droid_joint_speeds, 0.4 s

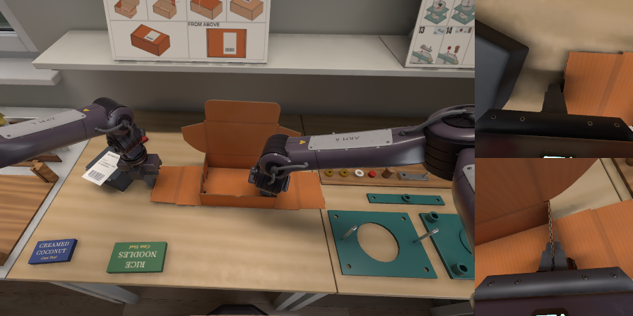R joints 84 23 -115 96 -58 -40 -5, 539 -98 27, 53 -10 -84, -26 -97 -4, 2. L joints 83 43 -106 74 -67 1 -60, 538 289 16, 0 -2 -100, -3 -100 2, 0. Torso joints 743. Base. Head 0 51. Camera 130 1 649, 63 0 -78, 0 -100 0

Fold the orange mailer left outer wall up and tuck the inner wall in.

[0.00, 0.00, 0.00, 0.00, 0.00, 0.00, 0.00, 1.00, 0.00, 0.10, 0.11, 0.03, 0.02, 0.23, -0.07, 1.00, 0.000, 0.000, 0.000, 0.002, 0.00, 0.00]
